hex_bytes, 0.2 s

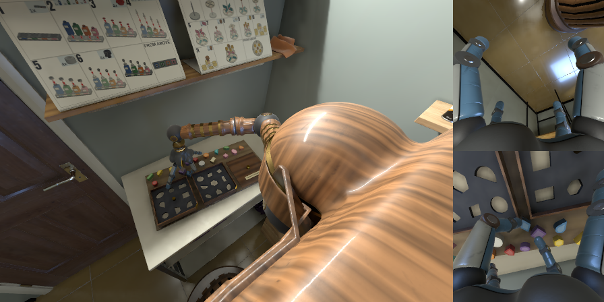R -238 783 574, 0 100 -1, -86 0 50, 45, tips 0 -33 178, 144 0 159, 0 32 178, -143 0 161. L -457 592 -491, 0 100 0, 68 0 73, 195, tips 0 110 179, 110 0 179, 0 -110 179, -110 0 179. Base. Head -47 47. Camera 856, 0 73 68, 100 0 0

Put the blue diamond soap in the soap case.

7BC7F082081B815397C788008008007D780081E800800800810800803800800800800800800000800800800800800800800800800800800800800800800800800
